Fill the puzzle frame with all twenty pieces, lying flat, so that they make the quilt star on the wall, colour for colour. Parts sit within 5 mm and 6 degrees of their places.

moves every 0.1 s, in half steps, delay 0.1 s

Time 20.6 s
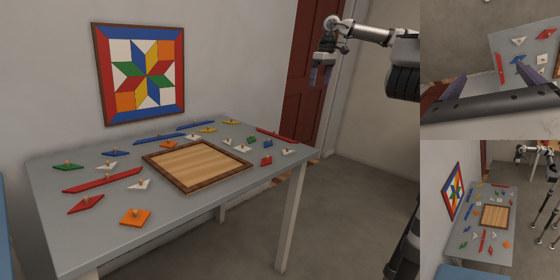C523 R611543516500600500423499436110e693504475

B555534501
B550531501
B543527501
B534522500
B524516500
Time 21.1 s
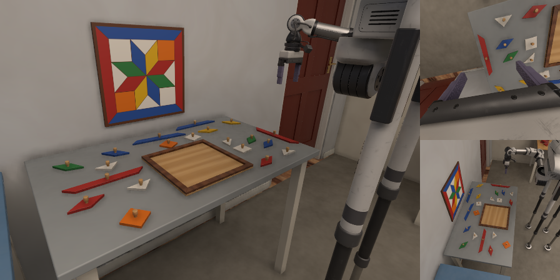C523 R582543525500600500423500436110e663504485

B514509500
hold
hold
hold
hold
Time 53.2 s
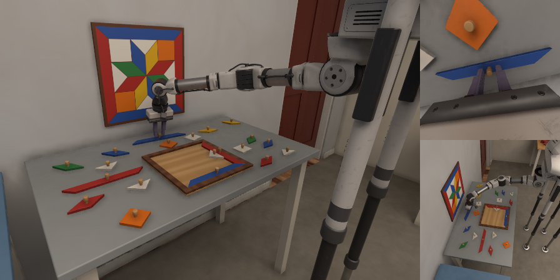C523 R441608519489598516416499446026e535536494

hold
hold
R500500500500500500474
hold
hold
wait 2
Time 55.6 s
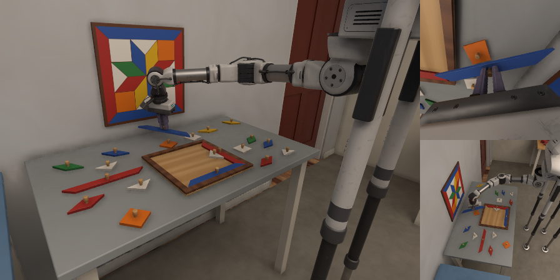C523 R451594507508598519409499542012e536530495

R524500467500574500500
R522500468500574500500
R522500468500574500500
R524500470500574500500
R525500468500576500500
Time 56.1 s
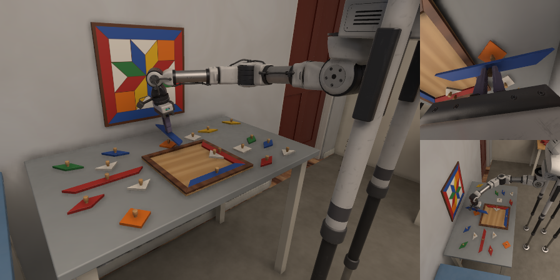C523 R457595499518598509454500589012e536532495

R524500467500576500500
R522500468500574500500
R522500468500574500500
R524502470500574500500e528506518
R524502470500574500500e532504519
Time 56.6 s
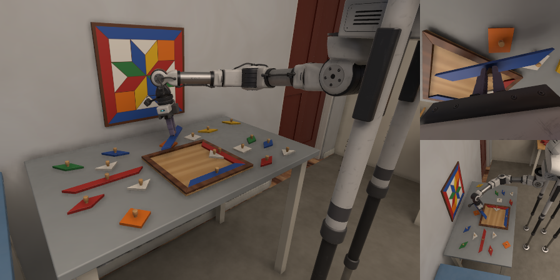C523 R463595491520598496518500598012e541536498

R521504470500574500500
R519512471499568501500
R516524476499554501500
R512530483500538500500
R506530492499522499500
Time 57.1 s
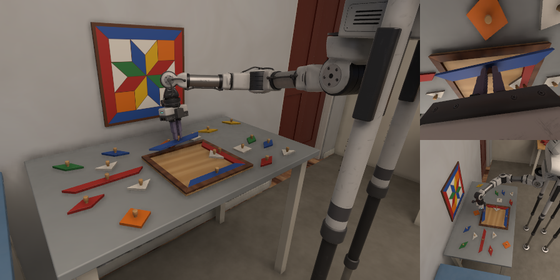C523 R468597484514598485571501571012e550540503

R503526497
R501518501500502500500
R500510500
hold
hold
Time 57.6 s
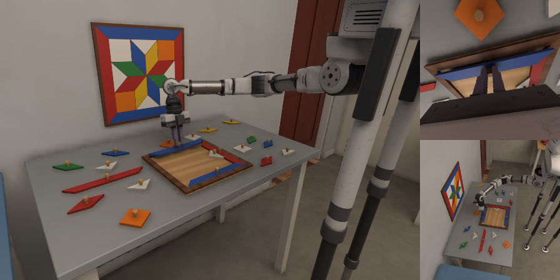C523 R469603483513598484577500563012e551543502

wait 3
R501502501
R501504504499500501500
R501508504
R500508503
R500510500
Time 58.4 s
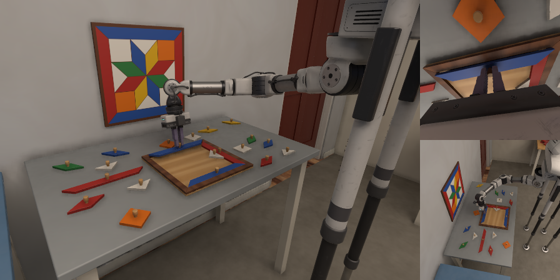C523 R469604483512598483577501563012e552544503

R499510501
R499510501
R499508501
hold
hold
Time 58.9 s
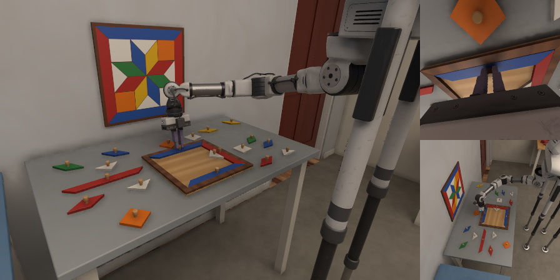C523 R469606483512598483577501563012e551545502

hold
R499500501500500500514
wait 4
R500500500
hold
hold
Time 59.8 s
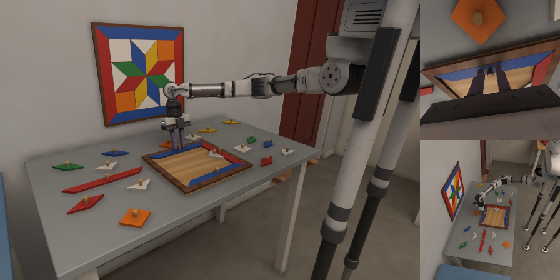C523 R469606483512598483577501563026e551545502

R500488500
R499476499
R495466494501500501500
R488464487503500503500
R470474468505500506500
R451490447508500506500
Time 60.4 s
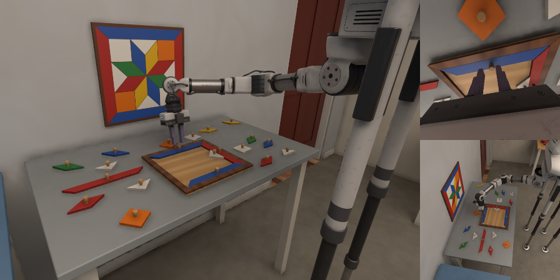C523 R468600482511598484577502563026e550542502

R430498426512500507500
R418500412515500510500e427496451
R410500404517500515500
R410502404517500515500
R410500404517500515500
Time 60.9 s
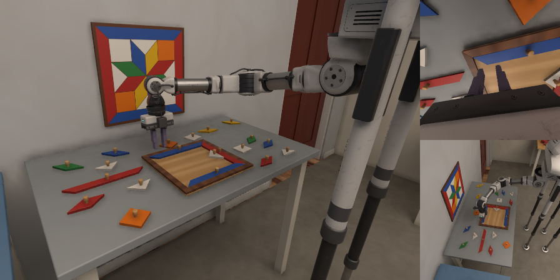C523 R450599463504600494577501564026e535540492

R410500404515500513500
R410500404517500515500
R411502405517500515500
R418504412515500513500
R429506424512500510500
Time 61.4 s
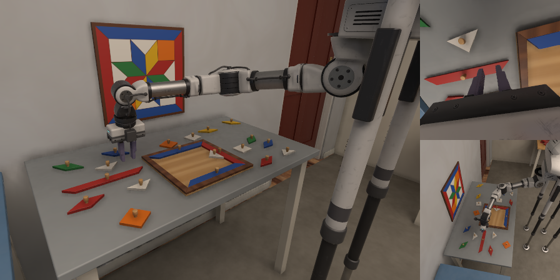C523 R428599439492599508577501564026e515536470

R448506447510500507500
R467506468505500506500
R485504487504500504500
hold
hold
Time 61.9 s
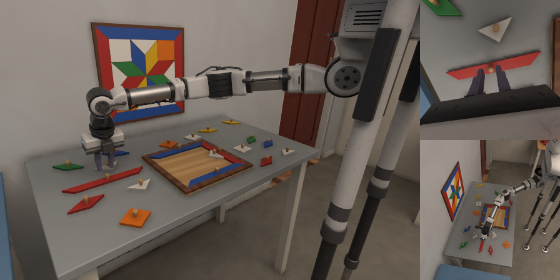C523 R416601426486598516577501564026e506535452

hold
R501512501
R501522501
R501530501499500499500
R500530500
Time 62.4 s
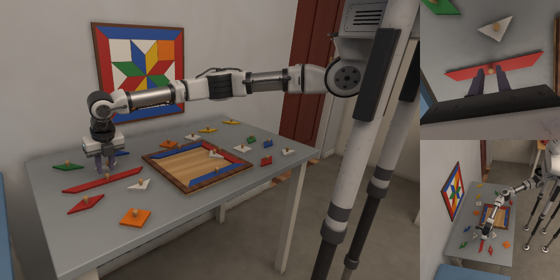C523 R416603426486598516577501564026e507536452

R500524500
R500516500
hold
hold
hold
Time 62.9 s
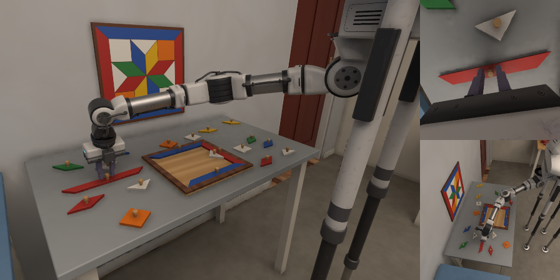C523 R416608426486598515577501564026e507538451

R500500500500500500474
hold
hold
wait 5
R500490500
R501478501500498500500
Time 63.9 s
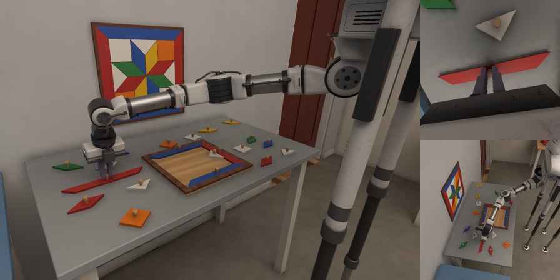C523 R416608426486598515577501564012e507538451

R506462503500494500500
R515452505500486500500
R529448508500472500500
R545454513500458500500
R559466519500444500500
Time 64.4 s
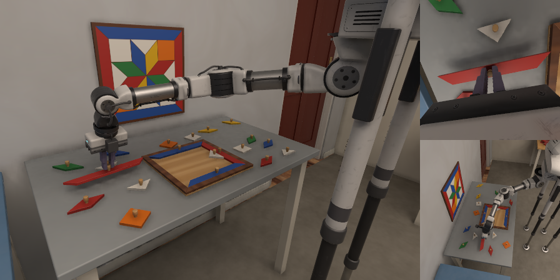C523 R419599427484598514570501571012e509534459

R570482522499434499500e559504598
R580494524499428499500
R581500522500424497500
R583502524501424499500
R581502522499424499500
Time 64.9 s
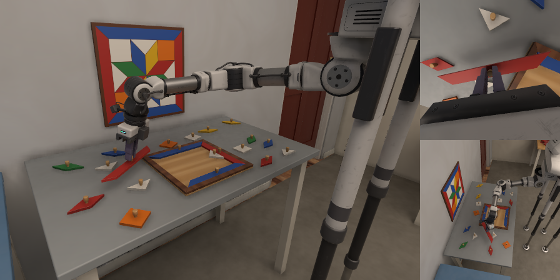C523 R437594433479598504520501598012e523534482

R581500525499424499500
R580502524499426499500
R573508522501432499500
R563514518500442500500
R548524513499456499500
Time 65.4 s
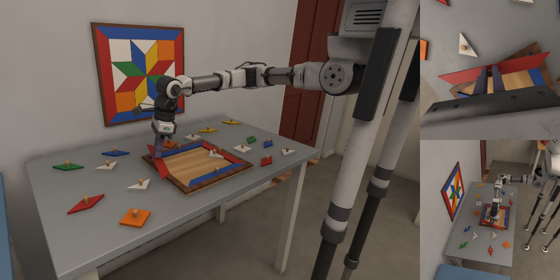C523 R457594439480598490457500590012e541534498

R534532510499470499500
R515532505501484499500
R506526503
R501518501
R500510500
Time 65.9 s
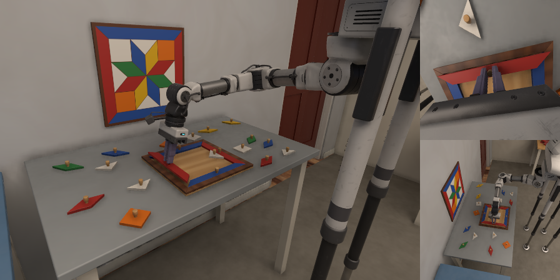C523 R465601441484598486437500577012e547537502

hold
hold
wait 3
R501502501
R504504502
R504508502
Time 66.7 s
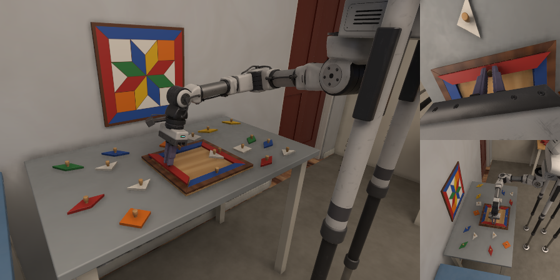C523 R465602441483598486437500577012e547538502

R501510501
R500512500
R499512499
R499510499
R500506500
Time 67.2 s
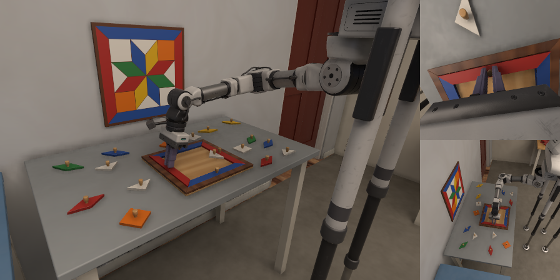C523 R465605441483598486437500577012e548539502

R500504500
R500502500
hold
hold
R500502500500500500514
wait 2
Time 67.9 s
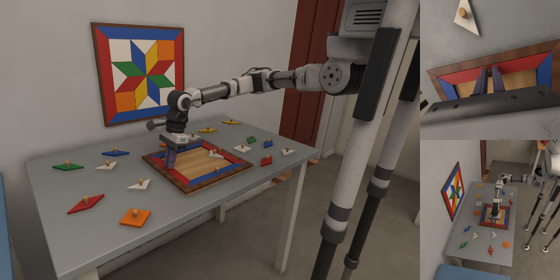C523 R465606441484598486437501578012e548539502

hold
hold
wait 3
R500488500e500500500
R499474499e503496503
R499466493
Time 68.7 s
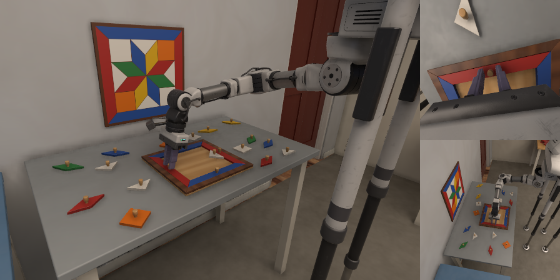C523 R465604441484598486437501578026e548539502

R496464481500498500500
R490476457502496496500
R485488432504496493500
R478498403507496493500
R475500386507494493500
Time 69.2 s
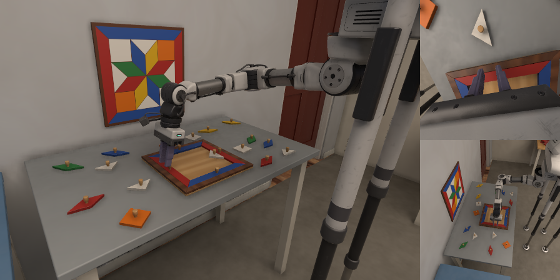C523 R463598430487598488435501576026e541536498

R474500376506494492500
R473500375507494490500
R472502373509494492500
R474504376509494492500
R477506387507494493500
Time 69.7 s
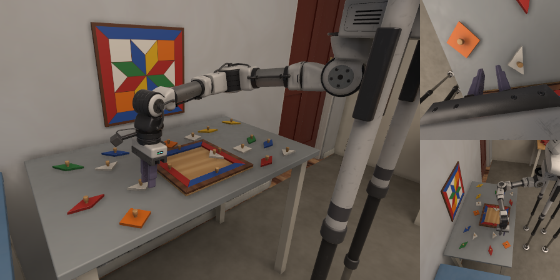C523 R456599399495600494431501572026e518534475

R480508403506496495500
R484510430504496496500
R492510456
R496506481
R497504494
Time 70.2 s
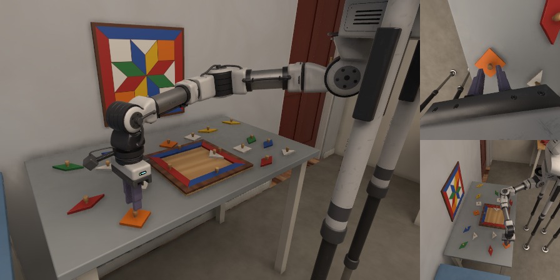C523 R453601380500600498429501570026e507533453

hold
R500500500
hold
hold
R501510501501500499500
R501522504
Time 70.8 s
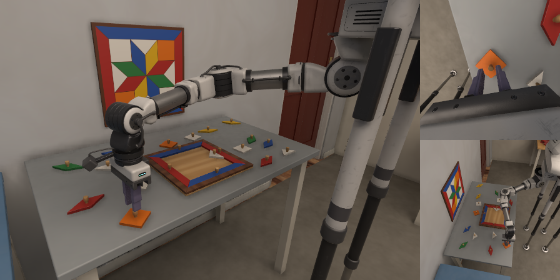C523 R452601380499600498429501570026e507534453

R503530503
R500528503501500501500
R500522500
R500514500
R500508500
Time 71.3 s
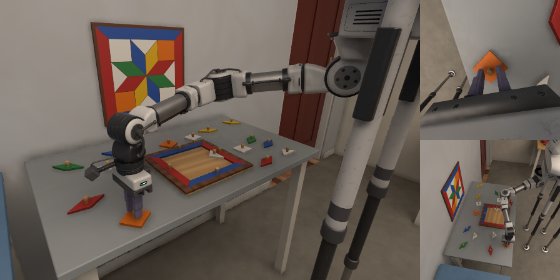C523 R453608380499600499429500570026e507536452

hold
R500500500
R500498500500500500474
hold
R500500500
hold
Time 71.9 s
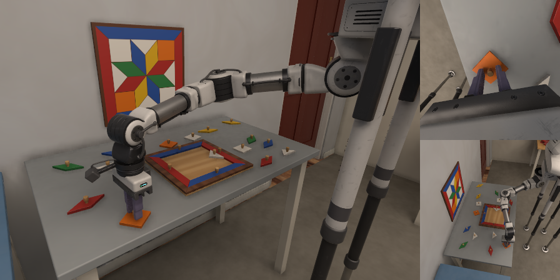C523 R453608380499600499429500570026e507537452

hold
hold
hold
hold
R500490500
R501478501
